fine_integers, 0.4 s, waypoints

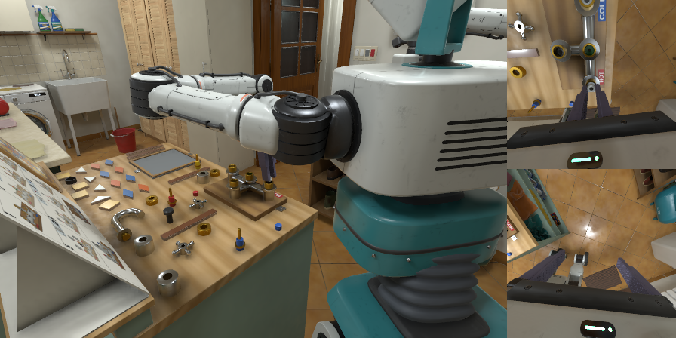R 384 -216 260, 0 0 -100, 0 -100 0, 128. L 383 207 100, -11 -9 -99, 64 -77 0, 19. Base. Camera -369 389 481, 89 -16 -42, -18 -98 -2
38367,-21633,25960,-31412,-5,-7,12800,38255,20739,9969,29044,10533,-2051,1868,0,0,0

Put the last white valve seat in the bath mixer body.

38359,-21634,25960,-31414,-4,-6,12800,38255,20739,9569,29047,10531,-2058,1259,5,9,4
